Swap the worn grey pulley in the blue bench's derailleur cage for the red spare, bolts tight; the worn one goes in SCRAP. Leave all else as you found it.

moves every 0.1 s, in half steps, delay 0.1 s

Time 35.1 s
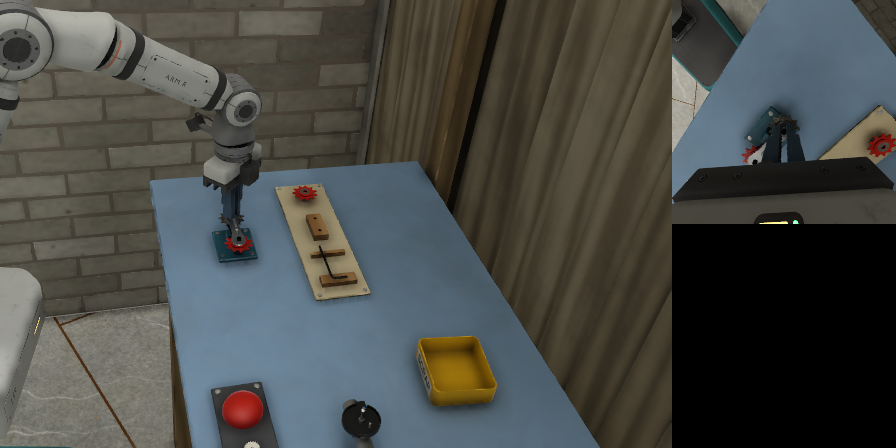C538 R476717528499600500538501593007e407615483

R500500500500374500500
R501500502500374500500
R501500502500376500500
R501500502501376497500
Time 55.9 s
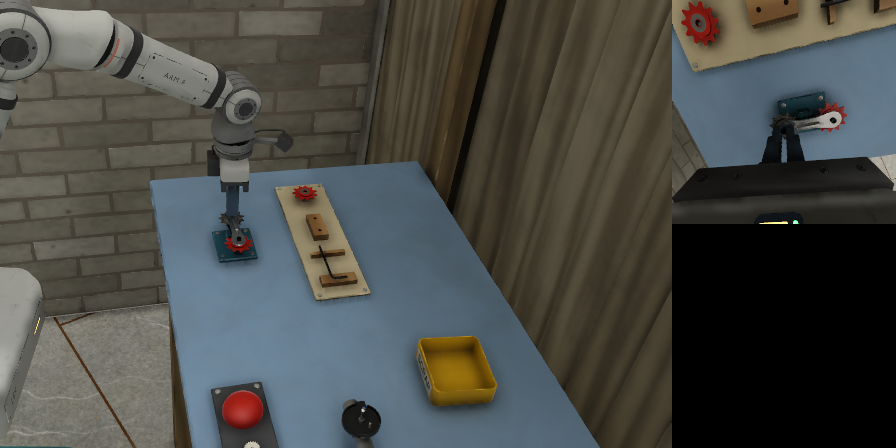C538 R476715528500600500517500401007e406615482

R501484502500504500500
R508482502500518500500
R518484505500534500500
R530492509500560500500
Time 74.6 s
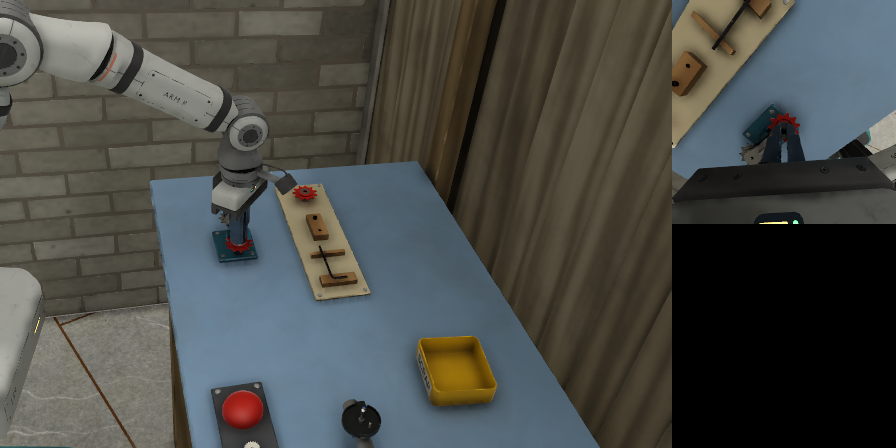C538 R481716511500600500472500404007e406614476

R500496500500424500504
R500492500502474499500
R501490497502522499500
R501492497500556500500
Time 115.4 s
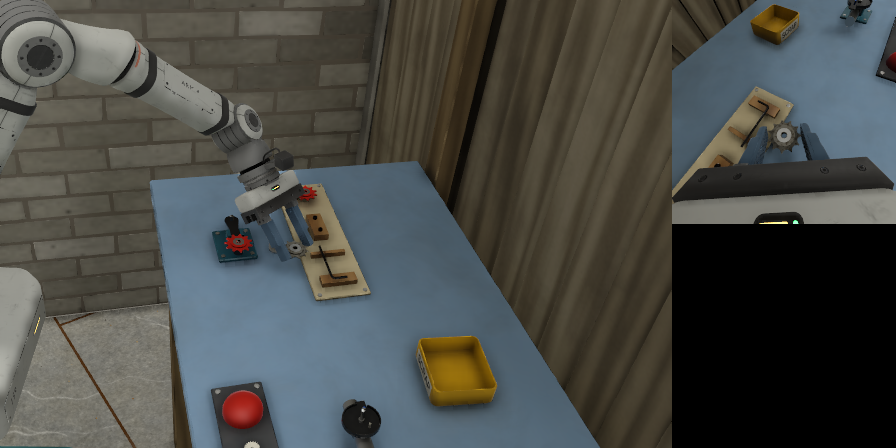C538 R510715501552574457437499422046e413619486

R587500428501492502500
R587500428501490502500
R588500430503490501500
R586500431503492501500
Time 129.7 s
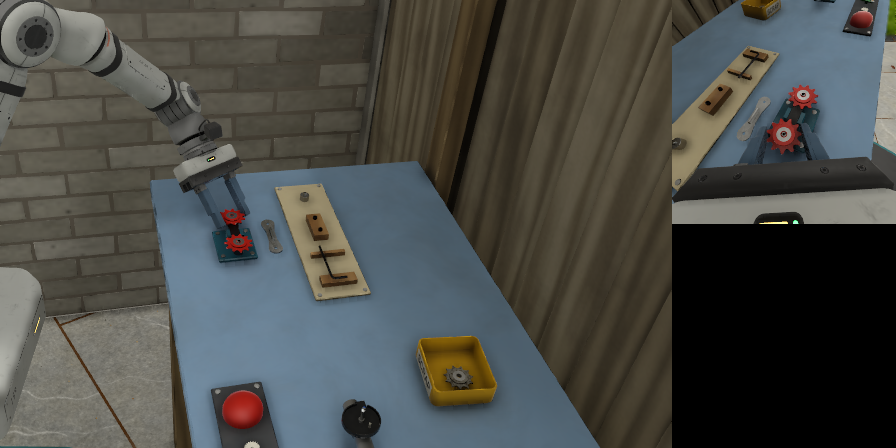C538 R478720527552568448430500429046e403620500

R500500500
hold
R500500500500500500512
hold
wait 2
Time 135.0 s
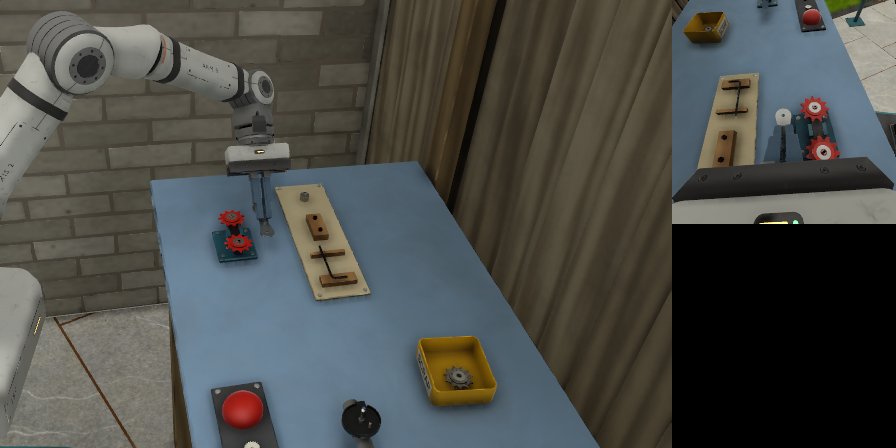C538 R490714524520571433404500471004e419632506

R449492469500502500500
R460498476
R472500483
R486504493
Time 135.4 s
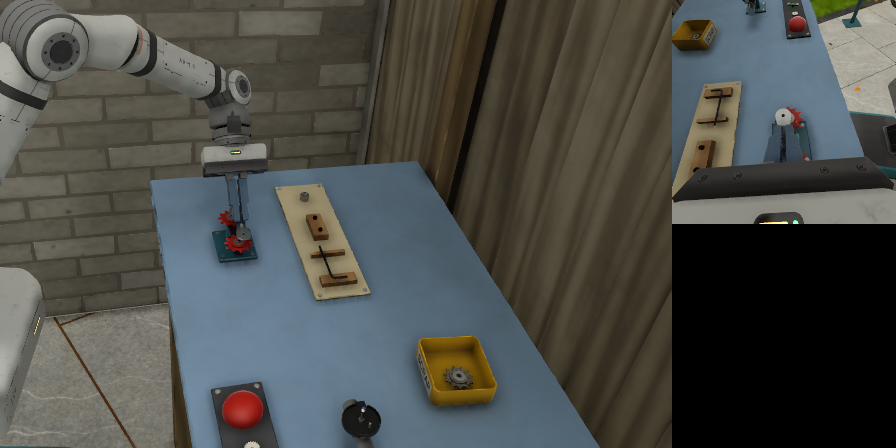C538 R481712518520571433404500472004e412625501

R494504499
hold
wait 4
R500502500
hold
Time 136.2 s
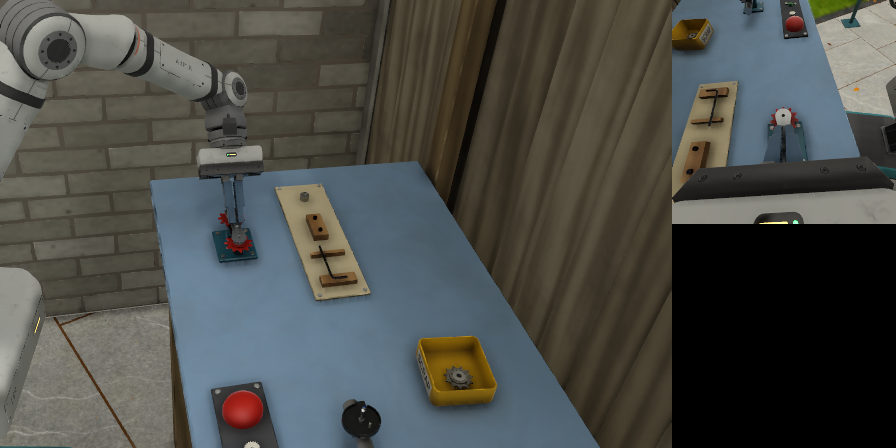C538 R479713517520571433404500472004e411624500

R502504499
R502504499
R500504500
R500504500
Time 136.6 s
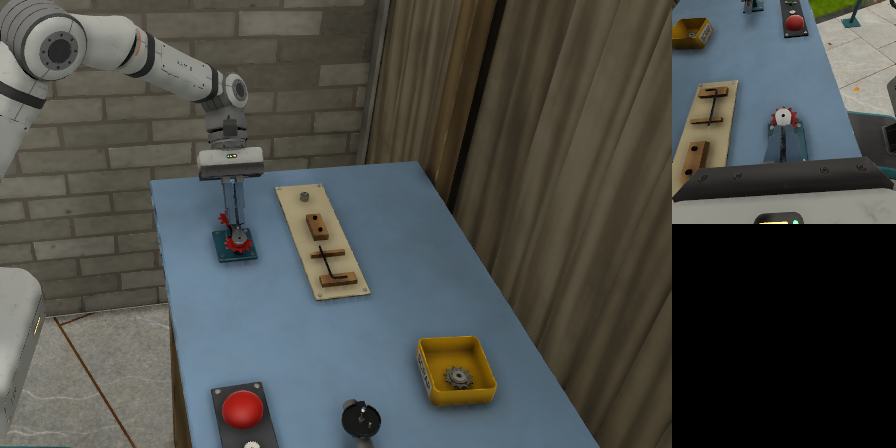C538 R480714517520571433404500472004e411624500

hold
R499502498
R499502498
R500502500
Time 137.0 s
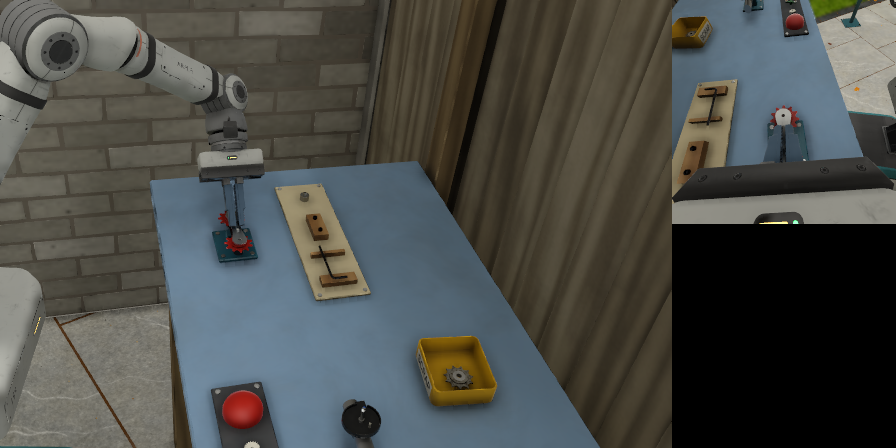C538 R480714517520571433404500472004e412624500

R500502500
R500504500
hold
hold
hold
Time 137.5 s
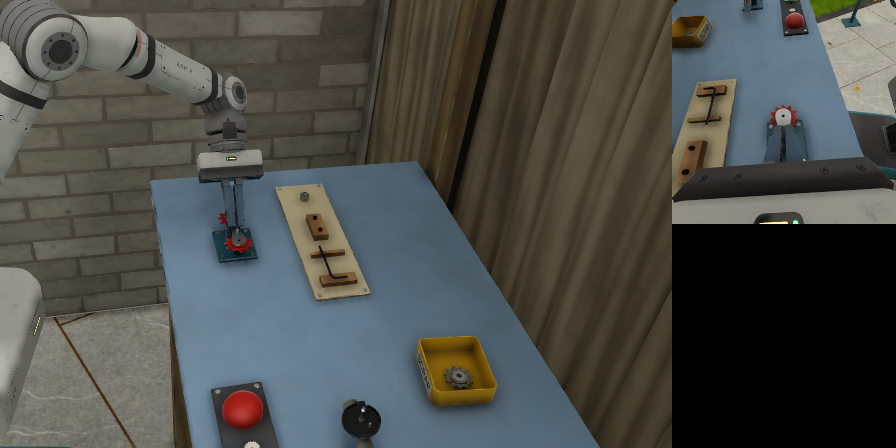C538 R479715517520571433404500472004e412624501

R500502500500500500510
hold
hold
hold
hold
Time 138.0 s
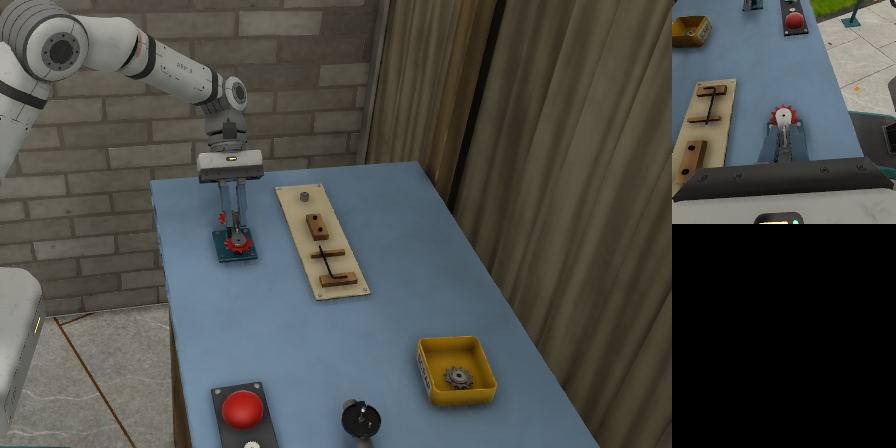C538 R479715517520571433404500472014e412625501

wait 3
R500498500
R500494500
R499488503
R501484504
R508484512506496506500
R520488516512490514500
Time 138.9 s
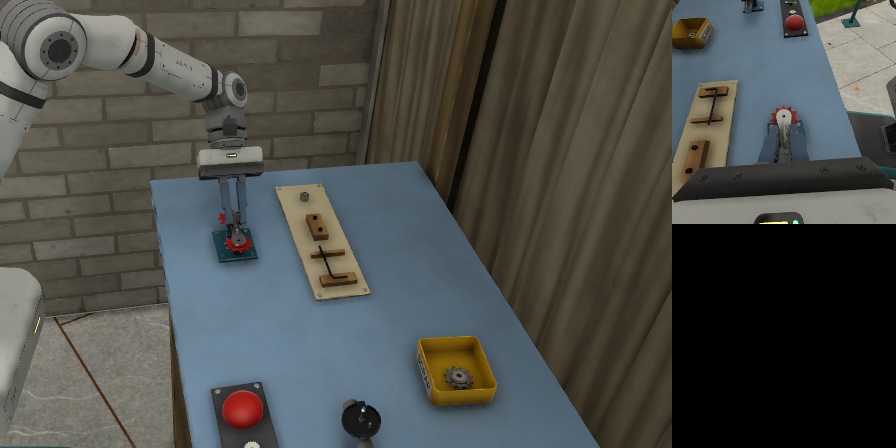C538 R479713518520571433404500472014e411624500

R537494524520480523500
R552500533530470531500
R565502541539462534500
R574504543542456535500
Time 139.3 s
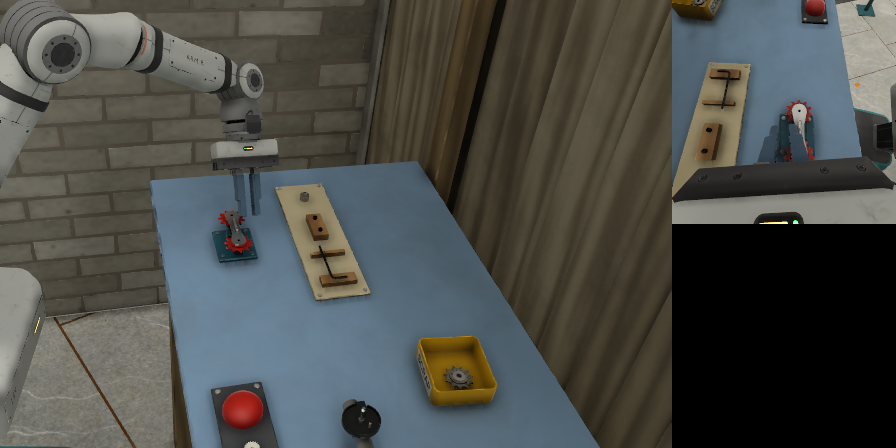C538 R486712523516582445409490459014e414624498

R577506545545454532500
R577510545545452528500
R572516541542456520500
R567524540537462516500
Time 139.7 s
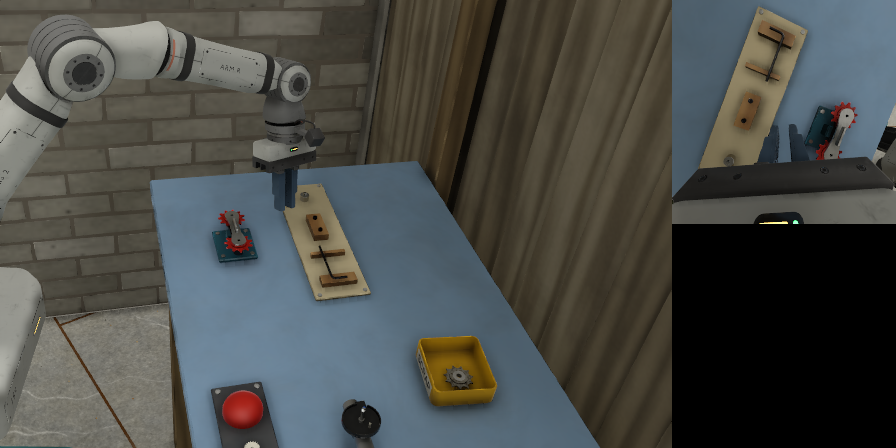C538 R502713532506597477430488429014e424629495

R552528533528472510500
R538530521518482505500
R518520510508492502500
R508512504
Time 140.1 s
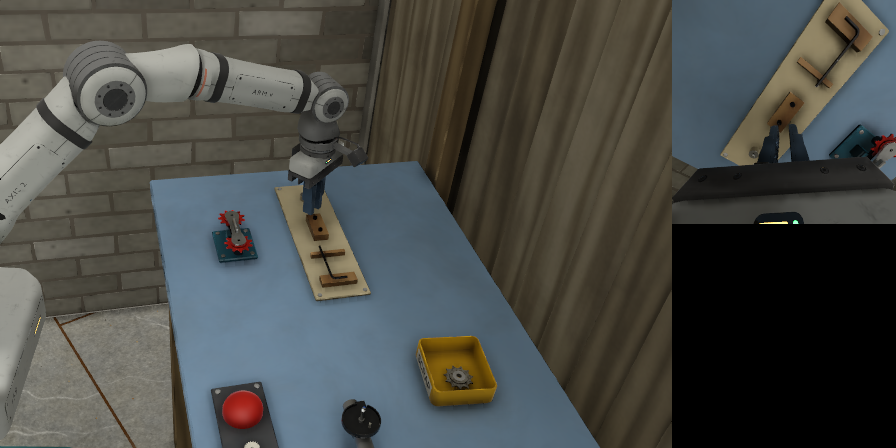C538 R513718539500600498448499415014e434637495

hold
hold
hold
hold
R500500500
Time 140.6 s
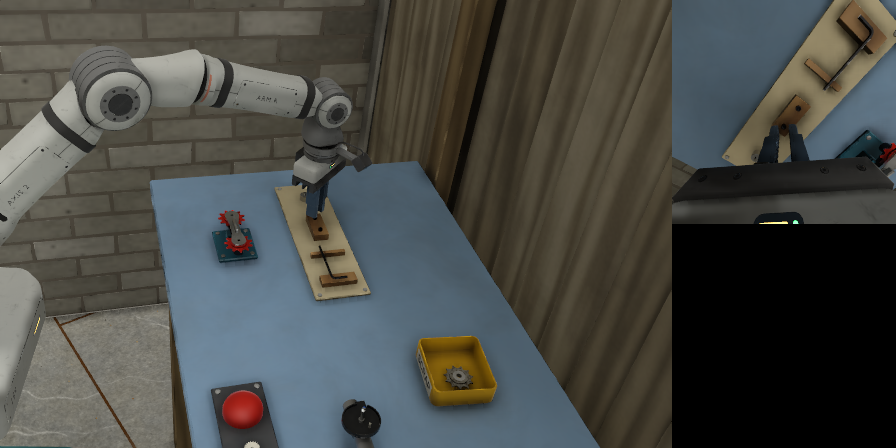C538 R514720539500600499448500414014e435638495

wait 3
R500502500
R502506499
R502512499
R502514499
R502512499
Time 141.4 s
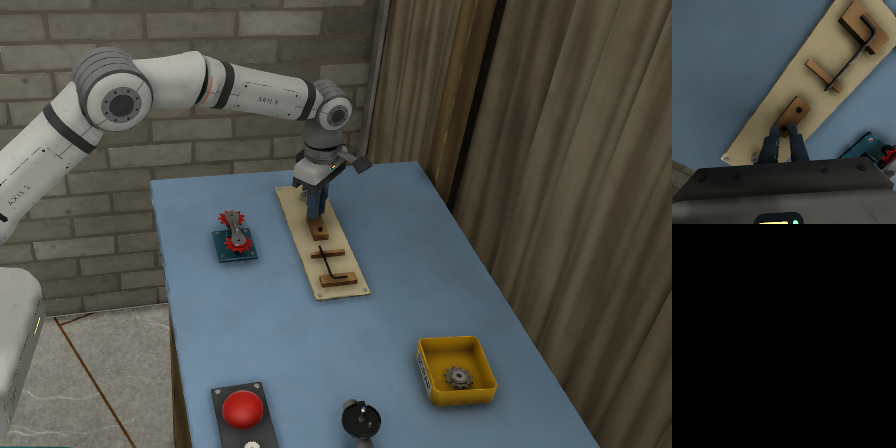C538 R514721539500600499448500414014e436639495

R502508499
hold
hold
R498498501502500499486
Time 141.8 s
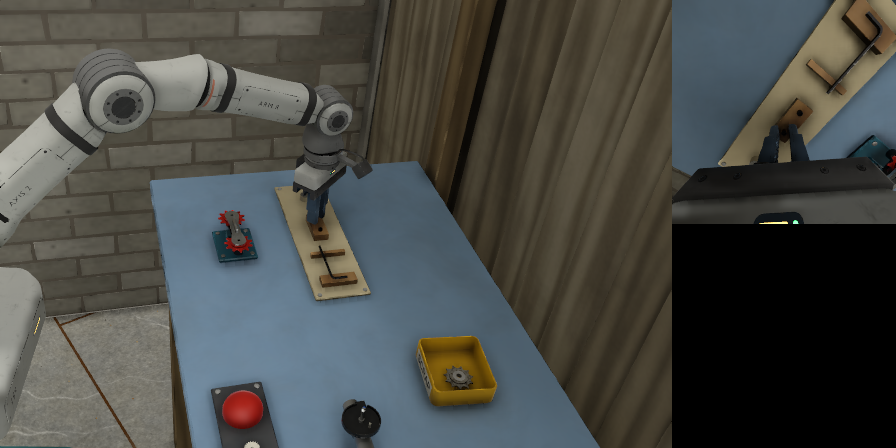C538 R515723539500600499448499414014e436640496

hold
hold
hold
hold
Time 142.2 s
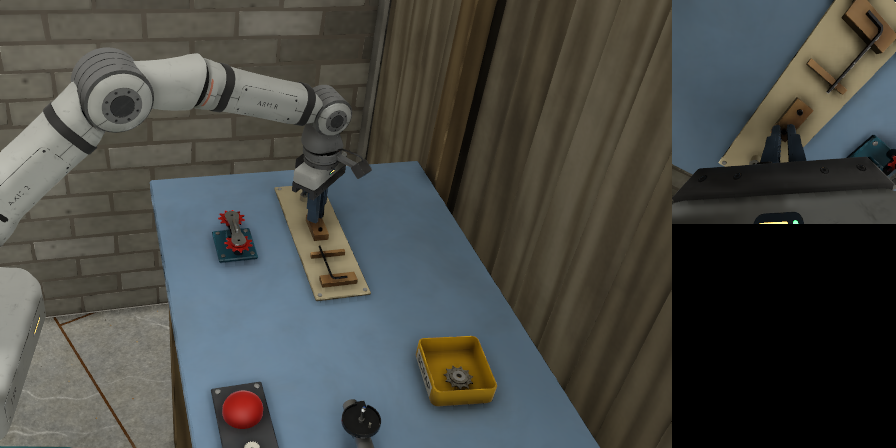C538 R514723539501600500448500414008e436639495

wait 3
R500498500
R500496500
R500492500
R500490500
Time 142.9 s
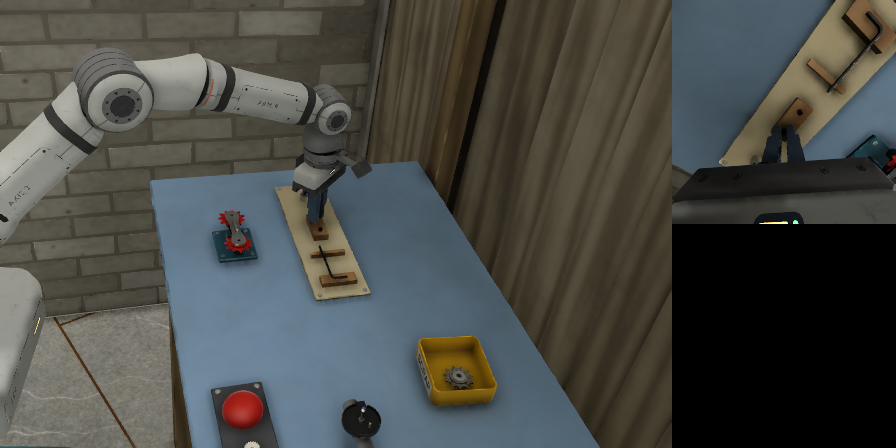C538 R515723539500600500448500414007e436639495

R499486498500498500500
R496482498
R485470495500492500500
R471462493500484500500
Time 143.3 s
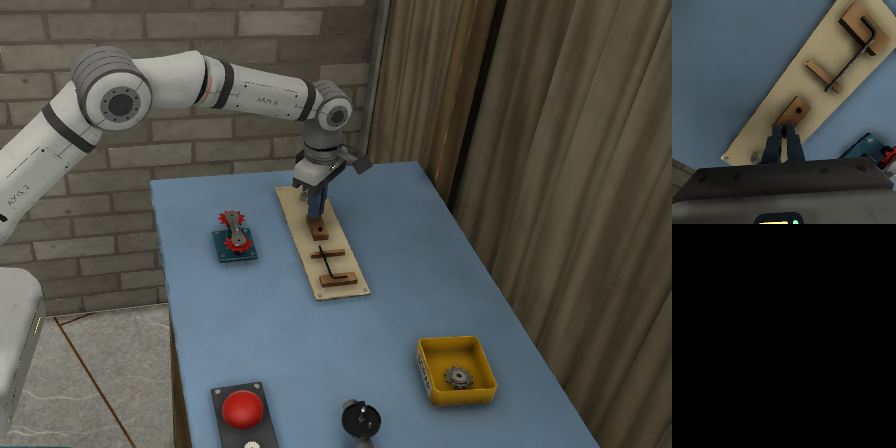C538 R514720539500600500449500414007e435638495

R448456486500474500500
R426460479498464501500
R407470475498452501500
R398482472500446500500
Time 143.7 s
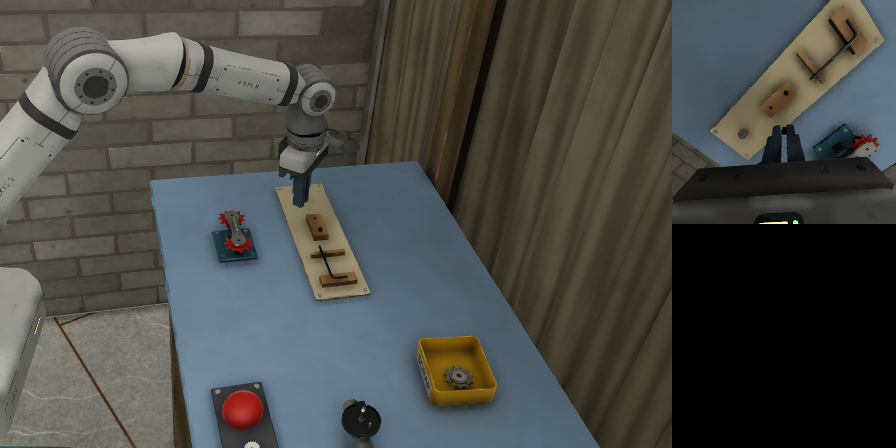C538 R504712536500600500465500406007e426629491

R395492471500446500500
R400498472498450501500
R422504477499460503500
R447506485499472503500
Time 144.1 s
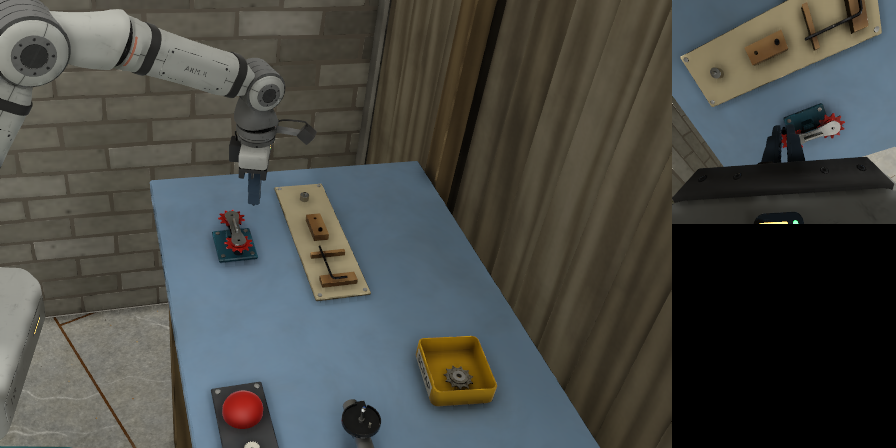C538 R483710530501600500503500400007e410617484

R471506493500484500500
R487506499
hold
hold
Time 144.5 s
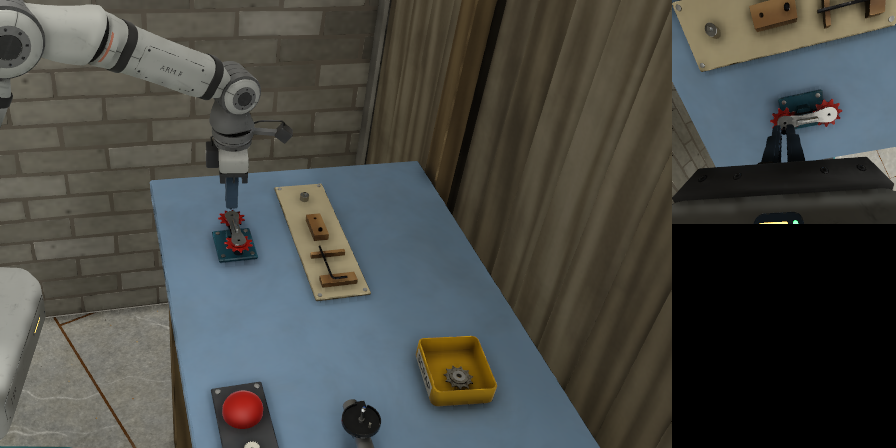C538 R476711528500600500516500401007e404614482

hold
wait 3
R502502499
R502504499
R502506499
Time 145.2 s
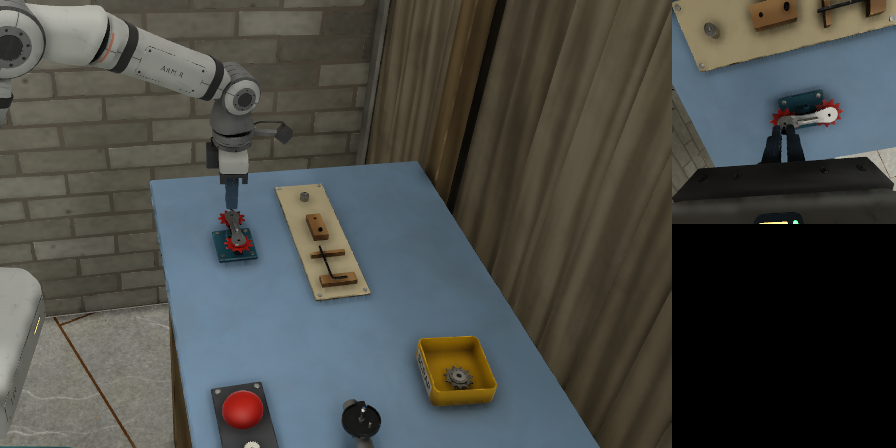C538 R476712528500600500516500401007e405614482

R499508498
R499508498
R502506499
R502504499
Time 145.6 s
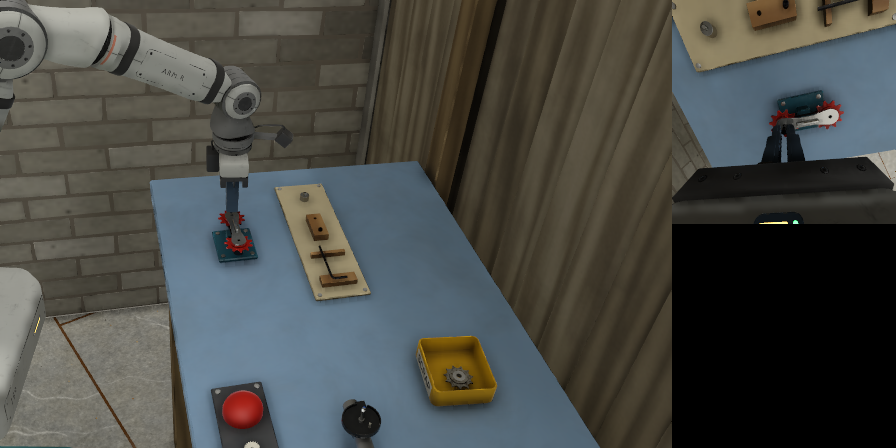C538 R476713528500600500516500401007e405615482

R500504500
R500504500
hold
R500502500
